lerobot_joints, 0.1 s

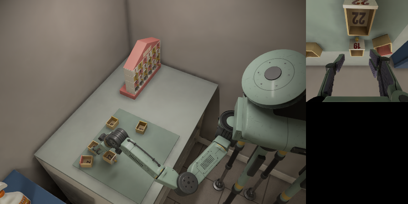R joints -68 88 71 89 -85 -71 -5, 871 192 95, 59 -16 -79, 26 96 0, 64. Torso joints 556. Base. Camera 406 774 1255, 18 -62 -76, -97 -26 -1
{"j1.pos": -67.6, "j2.pos": 88.3, "j3.pos": 71.2, "j4.pos": 88.9, "j5.pos": -84.5, "j6.pos": -71.0, "j7.pos": -5.4, "grip.pos": 53, "t1.pos": 555.5, "forward.pos": 0.0, "left.pos": 0.0, "turn_left.pos": 0.0}

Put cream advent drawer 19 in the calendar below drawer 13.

{"j1.pos": -67.6, "j2.pos": 88.1, "j3.pos": 71.5, "j4.pos": 89.0, "j5.pos": -84.1, "j6.pos": -70.7, "j7.pos": -5.5, "grip.pos": 54, "t1.pos": 555.4, "forward.pos": -0.1, "left.pos": 0.1, "turn_left.pos": 0.0}
